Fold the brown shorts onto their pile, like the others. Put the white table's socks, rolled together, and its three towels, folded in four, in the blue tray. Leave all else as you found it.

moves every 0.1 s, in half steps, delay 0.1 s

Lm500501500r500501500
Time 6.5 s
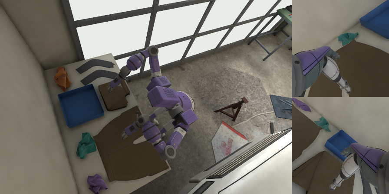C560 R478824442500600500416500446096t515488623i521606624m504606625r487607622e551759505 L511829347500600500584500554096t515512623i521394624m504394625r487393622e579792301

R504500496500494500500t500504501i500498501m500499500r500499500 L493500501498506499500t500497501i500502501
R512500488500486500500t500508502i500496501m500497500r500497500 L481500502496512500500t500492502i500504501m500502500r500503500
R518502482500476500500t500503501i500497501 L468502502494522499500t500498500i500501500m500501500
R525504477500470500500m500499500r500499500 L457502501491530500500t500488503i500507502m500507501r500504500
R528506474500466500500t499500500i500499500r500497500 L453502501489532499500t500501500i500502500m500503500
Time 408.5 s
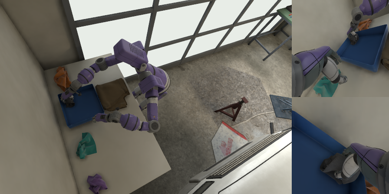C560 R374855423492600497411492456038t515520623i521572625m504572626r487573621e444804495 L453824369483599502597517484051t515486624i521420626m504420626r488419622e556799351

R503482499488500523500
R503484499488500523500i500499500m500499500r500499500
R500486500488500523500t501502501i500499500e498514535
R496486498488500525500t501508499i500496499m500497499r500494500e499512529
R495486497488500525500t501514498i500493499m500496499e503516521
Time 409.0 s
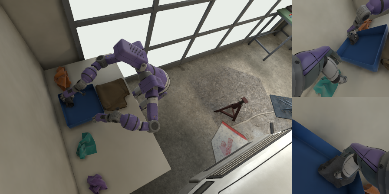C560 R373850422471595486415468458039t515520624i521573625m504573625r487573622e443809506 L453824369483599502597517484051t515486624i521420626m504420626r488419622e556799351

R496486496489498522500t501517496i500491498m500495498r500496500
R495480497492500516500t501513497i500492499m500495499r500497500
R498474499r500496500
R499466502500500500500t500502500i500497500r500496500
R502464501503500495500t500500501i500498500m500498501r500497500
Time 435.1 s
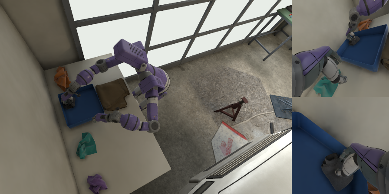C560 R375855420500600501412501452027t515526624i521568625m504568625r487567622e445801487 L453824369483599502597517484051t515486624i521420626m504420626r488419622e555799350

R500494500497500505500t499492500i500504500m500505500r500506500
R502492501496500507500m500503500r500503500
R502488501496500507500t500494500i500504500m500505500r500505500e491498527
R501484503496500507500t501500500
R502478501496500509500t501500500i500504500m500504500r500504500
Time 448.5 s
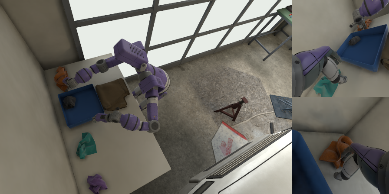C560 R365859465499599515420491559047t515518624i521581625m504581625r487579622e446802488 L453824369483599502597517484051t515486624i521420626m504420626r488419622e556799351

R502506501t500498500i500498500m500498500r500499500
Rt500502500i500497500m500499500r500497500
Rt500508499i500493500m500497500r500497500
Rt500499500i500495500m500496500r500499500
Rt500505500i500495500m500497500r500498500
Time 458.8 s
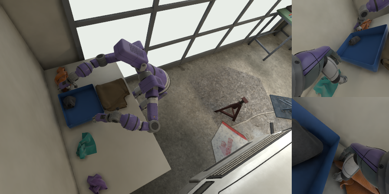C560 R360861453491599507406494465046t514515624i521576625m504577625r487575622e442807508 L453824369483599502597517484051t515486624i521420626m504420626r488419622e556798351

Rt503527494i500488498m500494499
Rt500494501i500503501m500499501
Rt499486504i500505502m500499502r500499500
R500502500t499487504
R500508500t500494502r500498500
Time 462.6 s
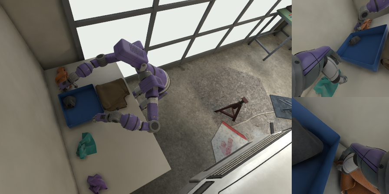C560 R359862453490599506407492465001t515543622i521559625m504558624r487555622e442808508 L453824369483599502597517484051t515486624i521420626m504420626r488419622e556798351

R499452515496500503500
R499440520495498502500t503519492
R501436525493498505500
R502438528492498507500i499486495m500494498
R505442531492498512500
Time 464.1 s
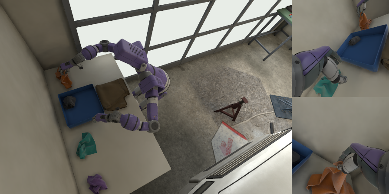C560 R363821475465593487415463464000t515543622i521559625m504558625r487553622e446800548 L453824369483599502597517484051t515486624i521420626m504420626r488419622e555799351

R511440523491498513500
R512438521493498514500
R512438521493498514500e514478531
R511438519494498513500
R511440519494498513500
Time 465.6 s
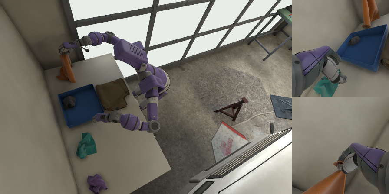C560 R371770488436570468437429469000t515544622i522560626m504558625r487553622e455788566 L453824369483599502597517484051t515486624i521420626m504420626r488419622e556798351

R506454505496500509500m500493497
R505466503498500508500
R502486501
hold
R500498500
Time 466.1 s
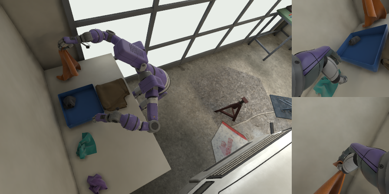C560 R372761489432565466442424471000t515544622i522560626m504558625r487553622e455787566 L453824369483599502597517484051t515486624i521420626m504420626r488419622e556798351

hold
hold
hold
hold
hold
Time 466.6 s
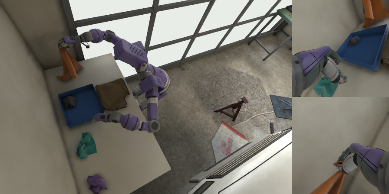C560 R372761489432565466442424471000t515544622i522560626m504558625r487553622e455787566 L453824369483599502597517484051t515486624i521420626m504420626r488419622e556798351

hold
hold
hold
hold
hold
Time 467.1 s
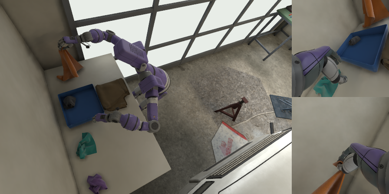C560 R372761489432565466442424471000t515544622i522560626m504558625r487553622e455787566 L453824369483599502597517484051t515486624i521420626m504420626r488419622e556798351

hold
hold
hold
hold
hold
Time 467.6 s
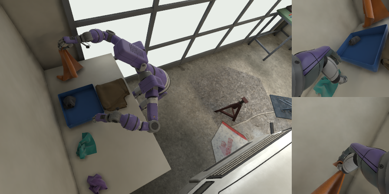C560 R372761489432565466442424471000t515544622i522560626m504558625r487553622e455787566 L453824369483599502597517484051t515486624i521420626m504420626r488419622e556798351

hold
hold
hold
hold
hold
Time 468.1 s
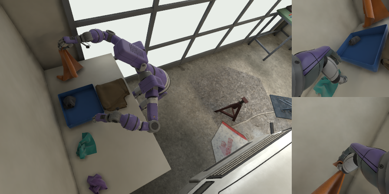C560 R372761489432565466442424471000t515544622i522560626m504558625r487553622e455787566 L453824369483599502597517484051t515486624i521420626m504420626r488419622e556798351

hold
hold
hold
hold
hold
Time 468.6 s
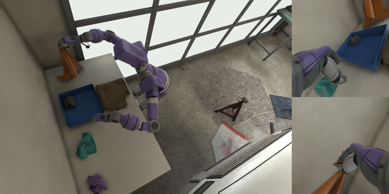C560 R372761489432565466442424471000t515544622i522560626m504558625r487553622e455787566 L453824369483599502597517484051t515486624i521420626m504420626r488419622e556798351

hold
hold
hold
hold
R504484502496496503500 L500496500507498499500m500499500
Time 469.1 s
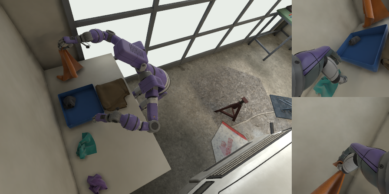C560 R372761489432565466442424471000t515544622i522560626m504558625r487553622e455787566 L453824369483599502597517484051t515486624i521420626m504420626r488419622e556798351

R507466504495490506500 L501492498513496500500t500501500i500499500r500499500
R511448505493486510500 L503488499519492498500
R513438504492482512500 L503486499523490498500t500501500i500499500m500499500r500499500
R517434502490482511500 L503484499526490497500t500501500r500499500
R518434500490480511500 L504484497528490498500t500501500i500499500m500499500r500499500
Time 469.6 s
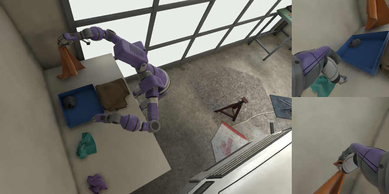C560 R374751490432559457450419469000t516544622i522560626m504558625r487553622e456785567 L453822370484598514598518492053t515487624i521419626m504419626r488419622e556798350

R521436499489480513500 L503482499528490498500t500501500r500499500
R521436497491480513500 L503480499528490498500t500502500i500499500m500499500r500499500
R522438495491480513500 L504478502529488496500t500501500i500499500r500499500
R524436496489478513500 L504478500530488497500t500501500i500498500m500498500r500499500
R525440495490476511500e495488493 L504478500532488498500t500501500i500499500m500499500r500499500
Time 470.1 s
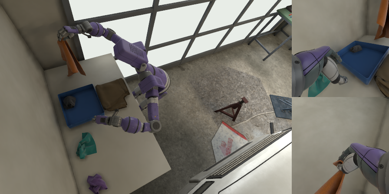C560 R379734489435548441464412469000t516545622i522560626m504558625r487553622e456782567 L454817370484592536599516505056t515489624i521418626m504418625r488417622e558797350

R526442493491476509500 L504480502531488500500i500499500m500499500r500498500
R527444491493474505500 L503478504532488503500t500501500r500499500
R529442487493472505500 L503476504532488503500t500501500i500499500m500499500r500499500
R530446484494474504500 L504476504532488503500t500501500
R534448481494474504500 L504476506532488503500t500502500i500499500m500498500r500499500
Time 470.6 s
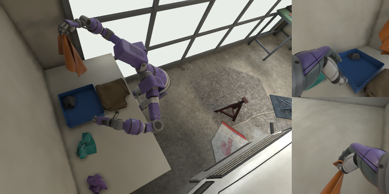C560 R386718486447538424478408469000t516545622i522561626m504558625r487553622e452779562 L455811372478578559597512520058t515490624i521416626m504416625r487416622e561796351

R535454479494474504500 L505476507532488503500i500499500r500499500
R535458475491472505500 L505476509532486503500i500498500r500499500
R534466472494472504500 L503478508532486503500r500499500
R531474469495472502500 L502480510531488504500t500501500m500499500r500498500
R534480463497470501500 L505480513531488509500r500499500
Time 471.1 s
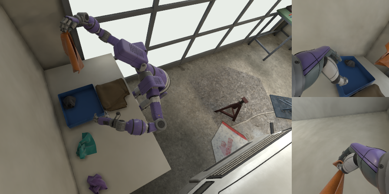C560 R396706479466532411488405470000t517545622i522561626m504558625r487553622e446776552 L456803374468557576594507534062t515492624i521414626m504415625r487414622e567792351

R535484457499468502500 L505480513530486512500t500501500i500499500m500499500r500499500
R538484454499468502500e483486454 L504480515528484511500t500501500
R536486453500468500500e485486454 L502482514526484511500t500502500i500499500m500499500r500499500
R528490462500476500500e490486466 L501490512521488508500r500499500e512476504
R517494475500486500500 L499494506513492504500t500501500e506500501
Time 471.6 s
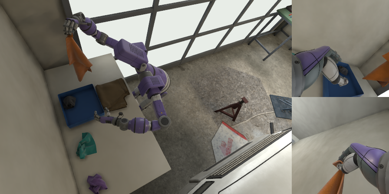C560 R407701467495530405499405470000t517545622i522561626m504557625r487553622e442772539 L456797379453531582588504548065t515493624i521413626m504413625r487413622e574779352

R510498485500492500500 L500494504508496502500
R512496486500492500500 L500494504507496504500
R512498486500492500500 L501496503507496504500
R512498486500492500500 L501496503507496504500
R510498485500492500500 L501496507507496504500
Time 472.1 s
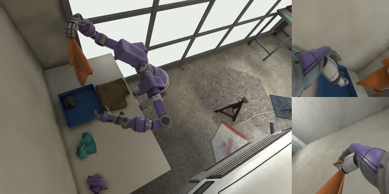C560 R411701463502530405501405470000t517545622i522561626m504557625r487553622e441771535 L456796379449524582585503552066t515494624i521413626m504413625r487412622e575780353

R507498490500494500500
hold
Le501506498
hold
hold
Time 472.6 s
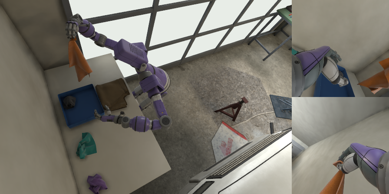C560 R412700461505530405502405470000t517545622i522561626m504557625r487553622e440771534 L456795380447521582584503554066t515494624i521413626m504413625r487412622e576782353

Le499500497
hold
hold
hold
hold
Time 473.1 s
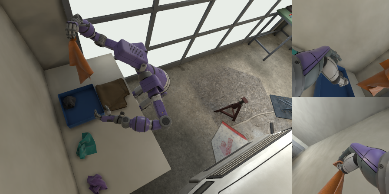C560 R412700461505530405502405470000t517545622i522561626m504557625r487553622e440771533 L456795380447521582584503554066t515494624i521413626m504413625r487412622e576782353

Li500499500m500499500r500499500
R509498487500492500500 L500496504507498504500e504504500
R521498466500484500500 L501492512515492505500e505520503
R528498456500480500500 L499492515519490507500e509530504
R523500462500484500500 L499496515521490508500e507538504
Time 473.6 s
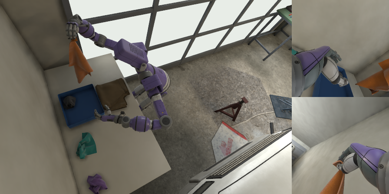C560 R415700457512530405504405470000t517545622i522561626m504557625r487553622e440770529 L456795381445518582583502555066t515494624i521412626m504412625r487412622e576784353

R515496478500490500500 L499488515518492509500e508534502
hold
R501500498500498500500
R500500500
hold
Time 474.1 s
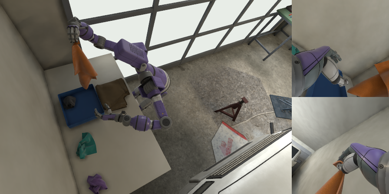C560 R418700453518530406506405470000t517545622i522561626m504557625r487553622e439769526 L455793383441509581581500559066t515494624i521412626m504412625r487412622e577788353

hold
hold
hold
hold
hold
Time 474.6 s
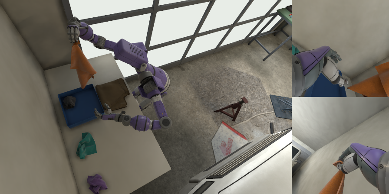C560 R418700453518530407506405470000t517545622i522561626m504557625r487553622e439769526 L455793383441508581581500559066t515494624i521412626m504412625r487412622e577788353

hold
hold
hold
hold
hold
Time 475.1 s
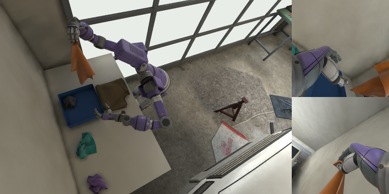C560 R418700453518530407506405470000t517545622i522561626m504557625r487553622e439769526 L455793383441508581581500559066t515494624i521412626m504412625r487412622e577788353

hold
hold
hold
hold
hold
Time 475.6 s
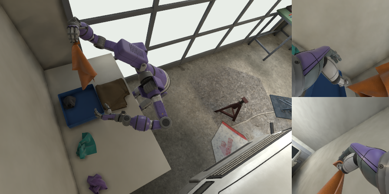C560 R418700453518530407506405470000t517545622i522561626m504557625r487553622e439769526 L455793383441508581581500559066t515494624i521412626m504412625r487412622e577788353

hold
hold
hold
hold
hold
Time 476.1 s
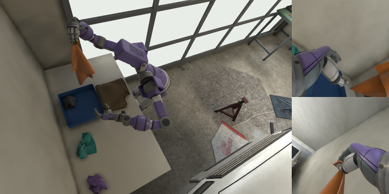C560 R418700453518530407506405470000t517545622i522561626m504557625r487553622e439769526 L455793383441508581581500559066t515494624i521412626m504412625r487412622e577788353

hold
hold
hold
hold
hold
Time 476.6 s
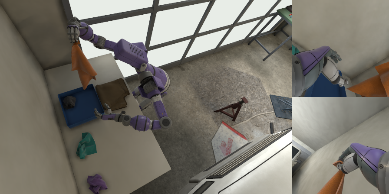C560 R418700453518530407506405470000t517545622i522561626m504557625r487553622e439769526 L455793383441508581581500559066t515494624i521412626m504412625r487412622e577788353

hold
hold
B500500503
B499501511
B497502522
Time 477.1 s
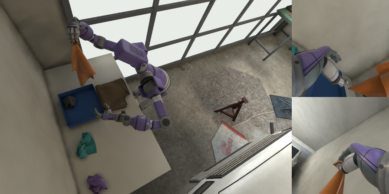C560 R418700453519530407506405470000t517545622i522561626m504557625r487553622e439769526 L456793383441508581581500559066t515494624i521412626m504412625r487412622e578788354

B496502533
B495503543
B494503553
B493504560
B492504569
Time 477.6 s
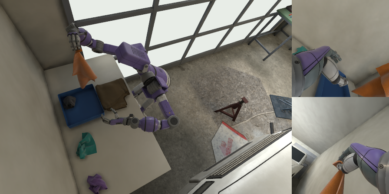C560 R424700436530530410510405471000t517545622i522561626m504557625r487553622e437769511 L471793371432508572573500569066t515494624i521412626m504412625r487412622e596788358

B492505575
B491505580
B491505581
B490505584
B490505582
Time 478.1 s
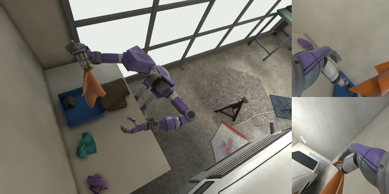C560 R446700403554530421517405475000t517545622i522561626m504557625r487553622e437769478 L508793353415508551551500586066t515494624i521412626m504412625r487412622e632788374

B490505580
B491505578
B492504574
B493504567
B493504558
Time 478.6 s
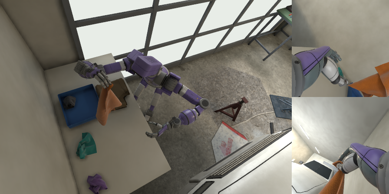C560 R481700374575530442524405482000t517545622i522561626m504556625r487553622e450769441 L555793345403508523523500597066t515494624i521412626m504412625r487412622e668788406

B494503551
B495502541
B497502530
B498502519
hold
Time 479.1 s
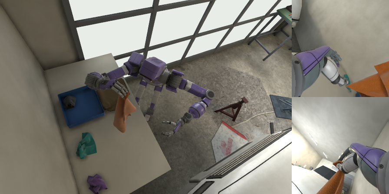C560 R499700365583530453527405485000t518545622i522561626m504556625r487553622e458769428 L577793347401508508508500600066t515494624i521412626m504412625r487412622e679788421

hold
hold
hold
hold
hold
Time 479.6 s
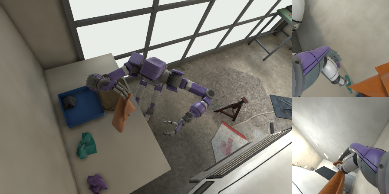C560 R501700364583530454527405486000t518545622i522561626m504556625r487553622e459769427 L579793347401508507507500600066t515494624i521412626m504412625r487412622e680788422

hold
hold
hold
R499502497507500499500
R497506496513500495500
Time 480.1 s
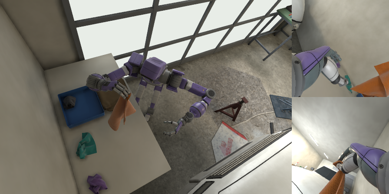C560 R501700364583530454527405486000t518545622i522561626m504556625r487553622e459769427 L579793347401508507507500600066t515494624i521412626m504412625r487412622e680788422

R496510496521500493500
R495514493527500491500
R495514493529500492500
R495514491529500492500
R495514491529500492500
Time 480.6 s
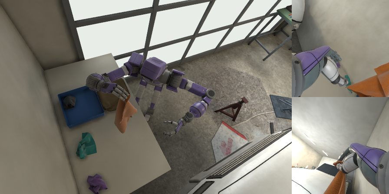C560 R500703362585534460521408468000t517545622i522561626m504556625r487553622e457770429 L579793347401508507507500600066t515494624i521412626m504412625r487412622e680788422

R495514493529500492500
R495514493529500492500
R496514494529500492500
R496512494527500491500
R495514493527500491500
